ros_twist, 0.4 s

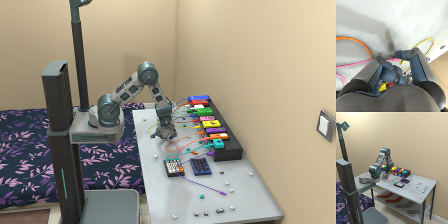R 429 56 25, 8 53 -85, 11 84 53, 0, tips 0 21 128, 22 0 158, 0 -19 95, -22 0 158. Base. Camera 322 -1707 1115, 6 89 -46, 100 -6 2

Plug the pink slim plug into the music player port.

twist: {linear: {x: 0.005, y: 0.007, z: -0.005}, angular: {x: 0.11, y: 0.00, z: 0.43}}
gripper: {position: 0.000}
thumb: {thumb_x: 0.000, thumb_y: 0.000, thumb_z: 0.000}
index: {index_x: 0.000, index_y: 0.000, index_z: 0.000}
middle: {middle_x: 0.000, middle_y: 0.000, middle_z: 0.000}
ring: {ring_x: 0.000, ring_y: 0.000, ring_z: 0.000}
cmd_vel: {linear: {x: 0.000, y: 0.000}, angular: {z: 0.000}}
